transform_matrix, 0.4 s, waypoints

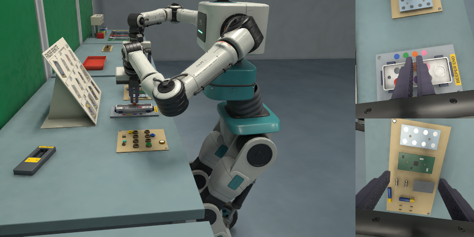R 400 -279 880, 1 0 -100, 100 6 1, 98. L 405 -24 851, 3 -54 -84, -100 -7 0, 8. Base. Camera 334 1197 1252, -8 -93 -37, -100 8 2
right matrix: -0.056 0.998 0.006 0.400 0.998 0.056 0.001 -0.279 0.001 0.006 -1.000 0.880; gripper: 0.098
left matrix: 0.056 -0.998 0.033 0.405 -0.838 -0.065 -0.543 -0.024 0.544 0.003 -0.839 0.851; gripper: 0.008
base: 0.000 0.000 0.000

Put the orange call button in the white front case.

right matrix: -0.050 0.999 0.006 0.400 0.999 0.050 0.001 -0.279 0.001 0.006 -1.000 0.880
left matrix: 0.048 -0.998 0.035 0.404 -0.838 -0.059 -0.543 -0.024 0.544 -0.004 -0.839 0.836
